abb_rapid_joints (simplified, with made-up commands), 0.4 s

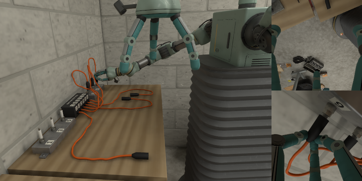R joints 57 47 -78 71 -18 -37 24, 750 -411 100, 97 -13 -18, 12 99 -6, 8, tips 0 -27 145, 1 1 146, -6 -3 146. L joints -26 130 30 96 -87 102 -99, 436 404 347, 0 0 -100, 0 -100 0, 142, tips 0 82 147, 71 -41 147, -71 -41 147. Torso joints 409. Base. Camera 487 805 425, 0 -94 -34, -100 2 -4
T_ROB_R: MoveAbsJ [57.0,46.7,-77.6,70.6,-18.0,-37.2,24.5], v10, fine, tool0;
T_ROB_R: g_MoveTo 7.6;
T_ROB_R: Set_thumb [0.0,-26.6,145.1];
T_ROB_R: Set_index [1.3,1.3,146.1];
T_ROB_R: Set_middle [-6.3,-3.2,146.4];
T_ROB_L: MoveAbsJ [-25.7,129.8,29.6,95.7,-86.8,102.1,-98.6], v10, fine, tool0;
T_ROB_L: g_MoveTo 142.1;
T_ROB_L: Set_thumb [0.0,82.0,146.6];
T_ROB_L: Set_index [71.1,-41.0,146.5];
T_ROB_L: Set_middle [-71.1,-41.1,146.5];
Set_torso [408.5];
Set_base [0.0,0.0,0.0];

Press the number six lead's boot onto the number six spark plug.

T_ROB_R: MoveAbsJ [55.5,45.5,-77.4,68.2,-19.9,-35.3,26.1], v50, fine, tool0;
T_ROB_R: g_MoveTo 44.6;
T_ROB_R: Set_thumb [0.0,6.6,126.1];
T_ROB_R: Set_index [-37.2,-21.1,99.1];
T_ROB_R: Set_middle [36.6,-20.9,99.2];
T_ROB_L: MoveAbsJ [-26.4,130.3,29.9,95.0,-86.5,102.0,-98.8], v10, fine, tool0;
Set_base [-0.1,-0.1,0.0];
